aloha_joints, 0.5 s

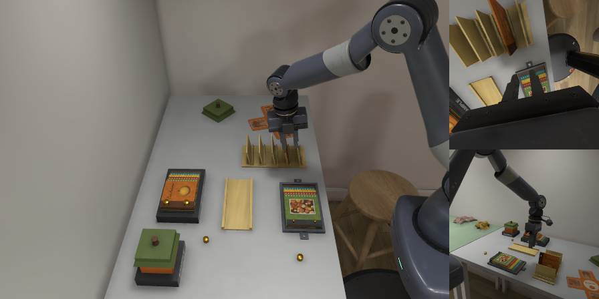R joints 31 44 82 -6 62 57, 446 -253 140, -15 -2 -99, -98 -9 15, 24. Torso joints 521. Base. Camera 475 604 869, 15 -74 -66, -99 -16 -5
[0.537, 0.765, 1.423, -0.101, 1.074, 0.993, 0.22, 0.521, 0.000, 0.000, 0.000]

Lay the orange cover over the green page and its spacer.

[0.638, 0.944, 1.092, -0.145, 1.257, 0.896, 0.22, 0.521, 0.000, 0.000, 0.000]
